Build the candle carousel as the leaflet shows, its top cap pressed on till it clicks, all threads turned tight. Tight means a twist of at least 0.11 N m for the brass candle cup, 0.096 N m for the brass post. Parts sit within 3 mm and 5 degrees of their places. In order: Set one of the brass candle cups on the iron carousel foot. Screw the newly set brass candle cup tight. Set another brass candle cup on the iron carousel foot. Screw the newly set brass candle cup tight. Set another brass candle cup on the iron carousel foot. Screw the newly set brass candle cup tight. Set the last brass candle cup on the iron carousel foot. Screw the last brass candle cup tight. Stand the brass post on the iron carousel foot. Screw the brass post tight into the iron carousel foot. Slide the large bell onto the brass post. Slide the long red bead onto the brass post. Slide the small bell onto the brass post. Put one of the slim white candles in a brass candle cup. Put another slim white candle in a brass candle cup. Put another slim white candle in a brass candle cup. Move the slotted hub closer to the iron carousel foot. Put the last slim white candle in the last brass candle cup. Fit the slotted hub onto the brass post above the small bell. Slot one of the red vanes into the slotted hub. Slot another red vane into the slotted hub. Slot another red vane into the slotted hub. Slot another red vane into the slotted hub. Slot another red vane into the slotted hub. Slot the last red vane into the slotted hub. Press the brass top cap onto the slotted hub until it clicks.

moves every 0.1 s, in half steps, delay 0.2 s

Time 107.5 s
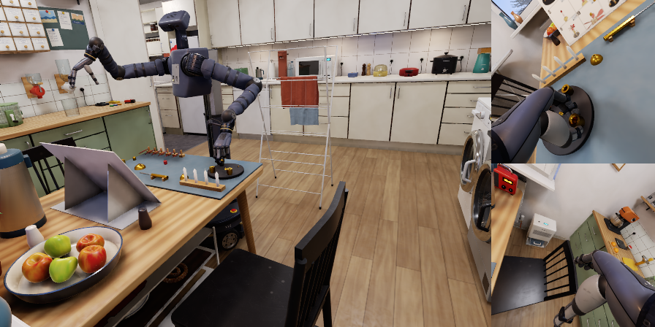C520 R282517650500600500415500447096t515488623i521606624m504606625r487607622l472604602e294508734 L462614578501600500541499591018t515471624i524438625m506439625r491460559l479460553e509537665

R500500500 L501500503500562500500r499499499l500499499e498504474
L502500501502568501500e484534480
L502500501502582501500e467568477
L501500503502592501500r500499499e455580461
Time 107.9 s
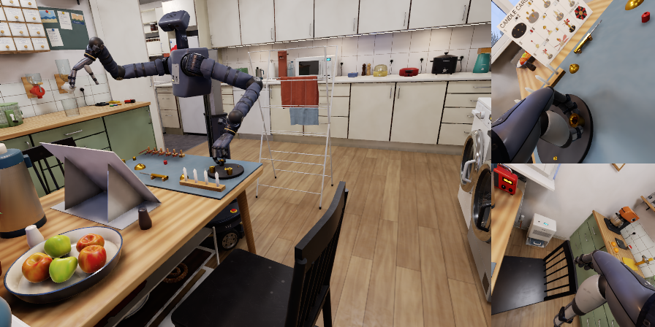C520 R282517650500600500415500447096t515488623i521606624m504606625r487607622l472604602e294508734 L462614578501600500577500564018t515471624i524438625m506439625r490459557l479459551e509536660

L501500503502604501500e460554432
L501500503502610501500
L503498504502580501500
L504498505501536498500t495489497i499508498r500499499
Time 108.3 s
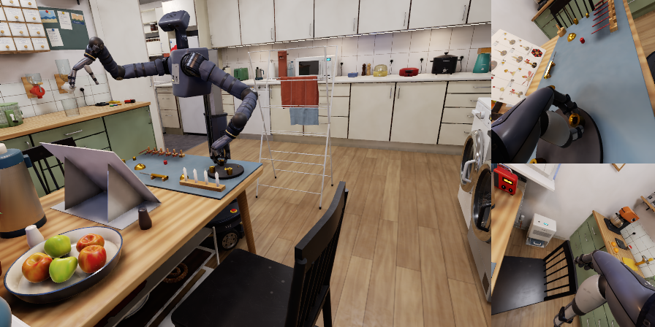C520 R282516650500600500415500447096t515488623i521606624m504606625r487607622l472604602e294508734 L462614578500600499600500499018t518471624i524437625m505440625r490458556l478459551e502549652

hold
hold
Lt493489497m501506497
L502500501500500500500
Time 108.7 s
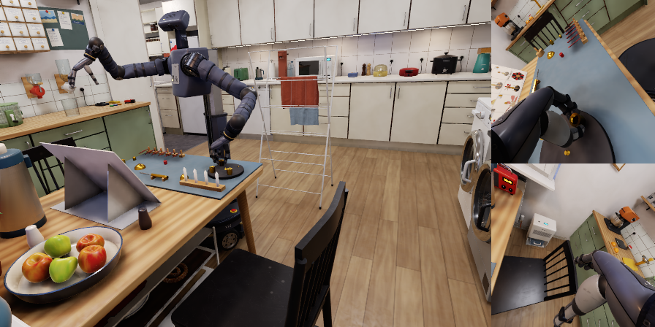C520 R282517650500600500415500447096t515488623i521606624m504606625r487607622l472604602e294508734 L462614578500600499596500474018t519471624i524437625m505440625r490457556l478459551e500547642

Lt492489496
L501498503
Lt499490497
Lt500493498i499506498m500504498
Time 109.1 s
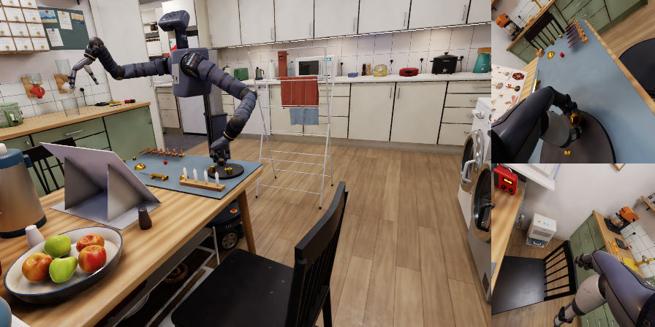C520 R282517650500600500415500447096t515488623i521606624m504606625r487607622l472604602e294508734 L461614577499600499596500474016t512470623i524437625m506441625r490457556l478459551e500547642

L504498505501496498500t501498500i500502500m500501500
L503500506501492498500t500501500i500499500m500499500
L503500506t500502500i500498500m500497500
L502494505t500503500i500496500m500496500
L500472504t501504500i500495500m500495500r500500501
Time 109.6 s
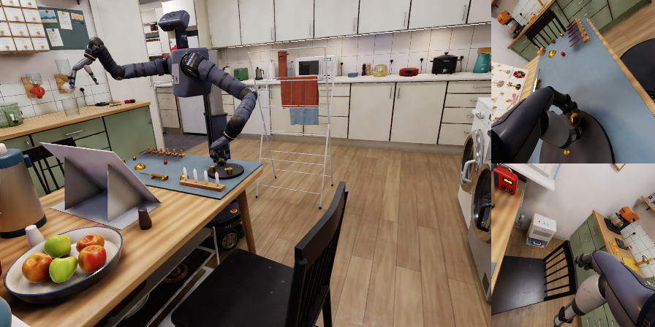C520 R282517650500600500415500447096t515488623i521606624m504606625r487607622l472604602e294508734 L462614578500600499597500477019t512472624i524436626m506440625r490457556l478459551e501547643

L486452504500498500500t501505500i500495500m500492499r500501502l500501501e506496510
L455446511500490500500t502505501i499495500m500491500r500501504l500501503e502504517
L423454519500484500500t502503501m500494500r500503504l501503504
L404470525500480500500r500501506l501501505
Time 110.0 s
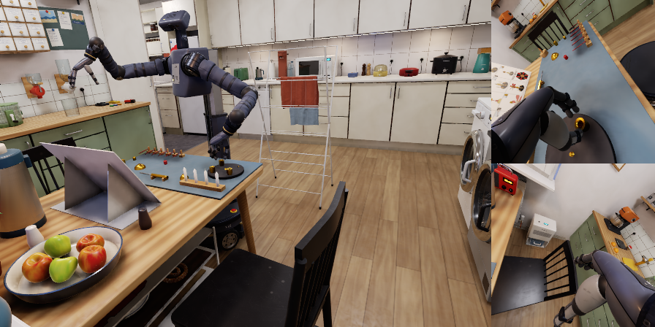C520 R282516650500600500415500447096t515488623i521606624m504606625r487607622l472604602e294508734 L460607579500600500598500478031t513477624i524430626m506432625r490458557l478459552e502546644

L398484528500478500500
L395490529500478500500r500499503l500500502
L395492529502478501500r500500502l500500502
L396492527501478503500r500500502
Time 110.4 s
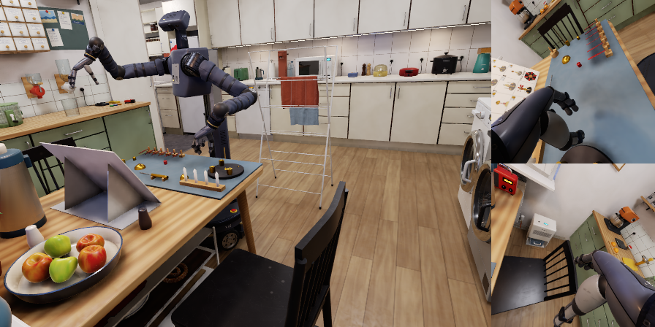C520 R282516651500600500415500447096t515488623i521606624m504606625r487607622l472604602e294508734 L440601585501600500600499493036t515479625i523428626m506428625r490459563l479461557e501549648

L396492527499478502500l500500502
L395492529499478502500
L395494529499480502500
L396496527500480500500
